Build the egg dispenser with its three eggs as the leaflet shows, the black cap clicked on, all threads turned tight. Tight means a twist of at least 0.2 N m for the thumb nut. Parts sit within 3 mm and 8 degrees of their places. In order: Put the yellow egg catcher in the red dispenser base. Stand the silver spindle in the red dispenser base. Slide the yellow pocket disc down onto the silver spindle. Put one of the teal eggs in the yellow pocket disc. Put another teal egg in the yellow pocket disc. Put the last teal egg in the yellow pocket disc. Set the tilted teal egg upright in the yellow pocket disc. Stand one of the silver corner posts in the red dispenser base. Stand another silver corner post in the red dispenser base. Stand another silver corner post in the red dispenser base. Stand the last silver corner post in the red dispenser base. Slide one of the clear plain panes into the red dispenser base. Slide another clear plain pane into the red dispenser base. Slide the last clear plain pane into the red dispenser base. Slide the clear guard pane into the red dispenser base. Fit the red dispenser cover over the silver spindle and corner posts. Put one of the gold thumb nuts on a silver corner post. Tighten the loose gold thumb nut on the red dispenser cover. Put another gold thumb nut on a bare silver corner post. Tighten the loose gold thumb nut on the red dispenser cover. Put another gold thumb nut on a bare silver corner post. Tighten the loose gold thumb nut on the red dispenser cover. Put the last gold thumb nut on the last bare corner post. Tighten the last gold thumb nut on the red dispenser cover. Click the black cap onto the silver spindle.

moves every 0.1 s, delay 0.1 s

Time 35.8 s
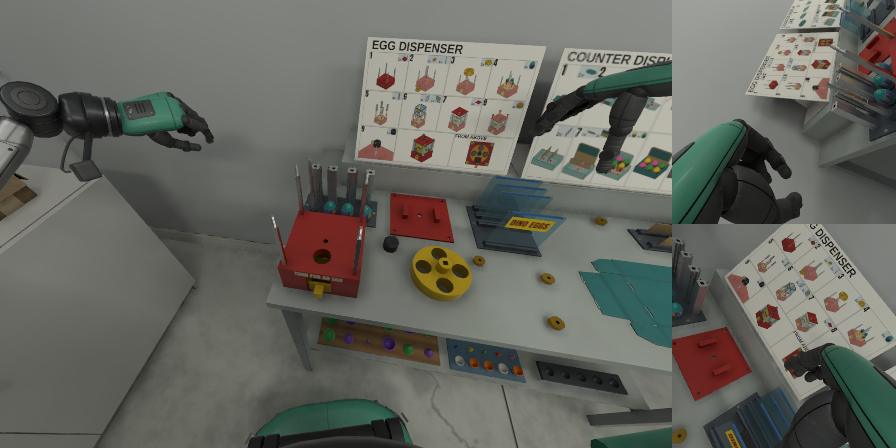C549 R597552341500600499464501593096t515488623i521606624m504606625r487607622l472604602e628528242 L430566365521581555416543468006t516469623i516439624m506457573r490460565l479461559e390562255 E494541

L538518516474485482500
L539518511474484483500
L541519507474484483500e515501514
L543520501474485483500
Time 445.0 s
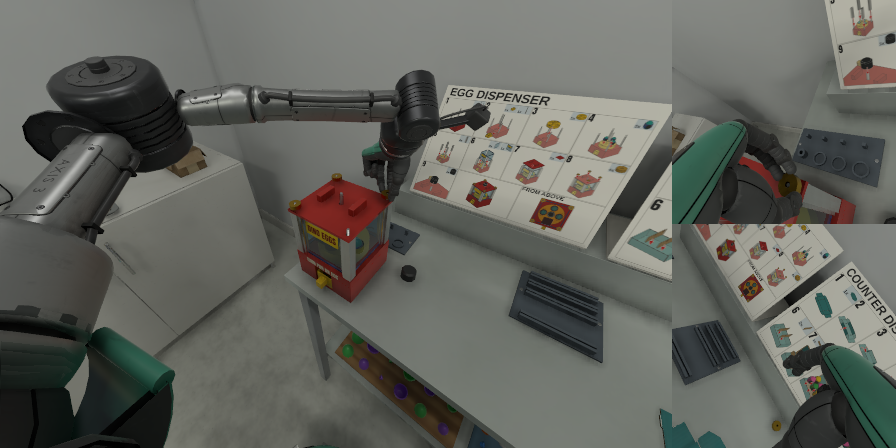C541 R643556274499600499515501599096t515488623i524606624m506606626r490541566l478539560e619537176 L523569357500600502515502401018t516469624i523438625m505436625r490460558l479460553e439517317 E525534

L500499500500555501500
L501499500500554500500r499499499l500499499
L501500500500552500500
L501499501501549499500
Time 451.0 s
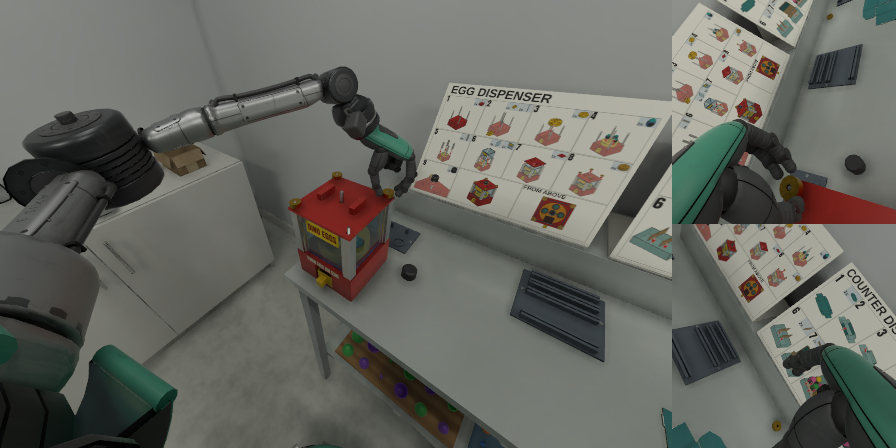C541 R643555274499600499515501599096t515488623i524606624m506606626r490541566l478539560e619537176 L523568356499600502400500491024t516474624i524436625m505434624r490459557l478459552e425528315 E525534

L500499500501450499500t501498500
L500499500501448499500t501499500
L500499500500447499500t499501501i500501501m501502501r500501509l501502508
L500499501500446499500t498503501i500502501m501503501
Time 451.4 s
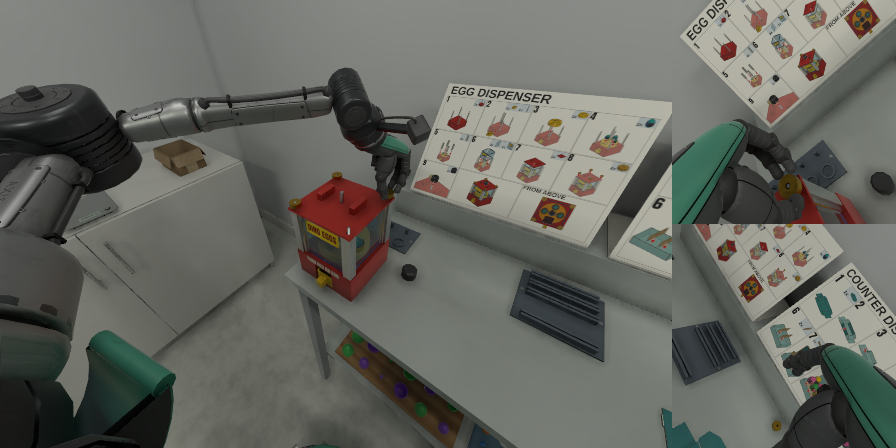C541 R643555274499600499515501599096t515488623i524606624m506606626r490541566l478539560e619537176 L523568356501600501439501421022t517472624i524436625m505434624r490459557l478459552e425521314 E525534

L500499501500445500500i500503500m501504500e542487507
L500499500500445500500t499497499i499501499m500501499
L499499499501458501500t500491498i499502499m500503498r500500499l500499499
L500499499501498502500t501487497i499504499m500504498r500500497l501500497e505499501
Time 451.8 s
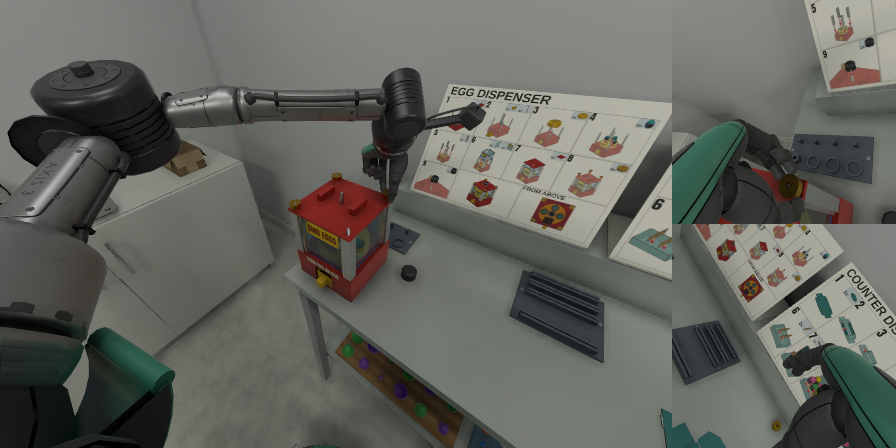C541 R643555274499600499515502599096t515488623i524606624m506606626r490541566l478539560e619537176 L523568357502600501513501401023t515474624i524437625m506435625r490460565l479461560e440517317 E525534

L500499500500535502500t501487497i499506499m500506498l501500497e472501497
L499499500500551501500t501489497i499506498m500507498r500500497l501499497
L499499500501554501500r500500497l501500497
L500500500501554501500t500489497i499506498l500500498e464511493
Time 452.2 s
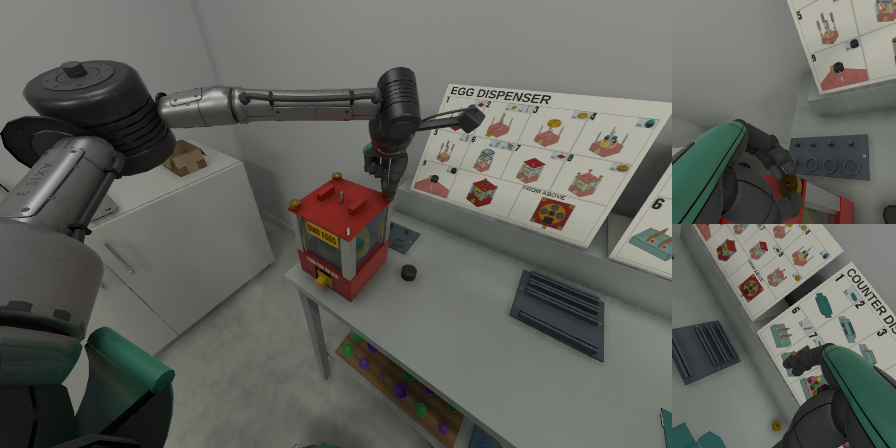C541 R643555274499600499515501599096t515488623i524606624m506606626r490541566l478539560e619537176 L523568356501600501484501401018t516470624i523438625m506436625r490460562l479461557e434518316 E525534

L501500500500554500500t499489497r500500497l500500498
L501500500500551500500l500500498
L501500501500548500500i499504499r500499497l500499498
L501501501500548500500
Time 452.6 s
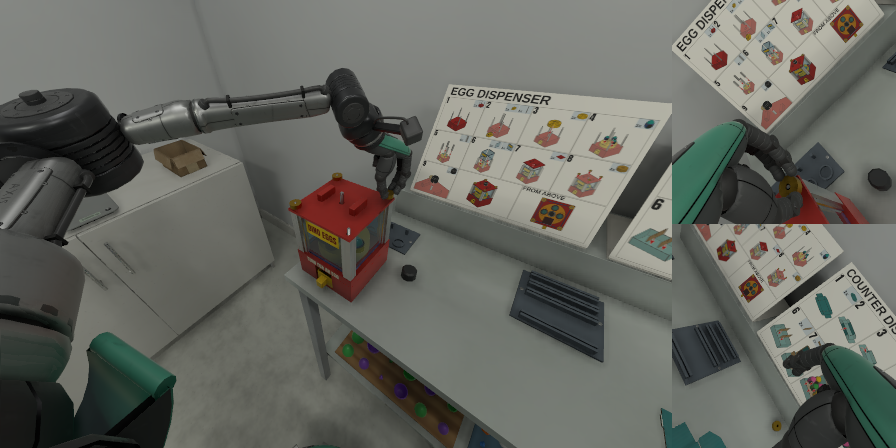C541 R643555274499600499515501599096t515488623i524606624m506606626r490541566l478539560e619537176 L523568356500600502420501441017t516470624i523440624m506436625r491460559l479461554e423523314 E525534

L501502501500549500500t499493498i501500500m500502499l500499499
L501503501500551500500t499496499i501500500m500501500r499498500l500499500e525513509
L501504501499553501500t499496499r499499501
L502504500499554501500t499495499i499502500m500502500l500500501
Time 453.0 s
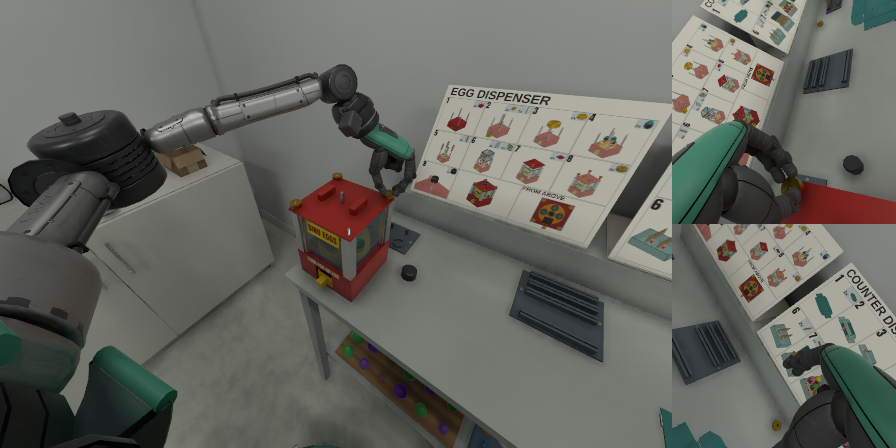C541 R643555274499600499515501599096t515488623i524606624m506606626r490541566l478539560e619537176 L523567356500600503400500498011t517466623i523441624m506439624r491459557l479460552e429529317 E525534

L502504499499555501500t499494499
L502504499500555501500t498496499i499500500m500501500r500500501e563498501
L502504499500553501500t497501500i500495500m500497500r500500503l500500502e569494496
L502504499499523501500t497506501i501491501m500494501r500501504l501503504e533498497
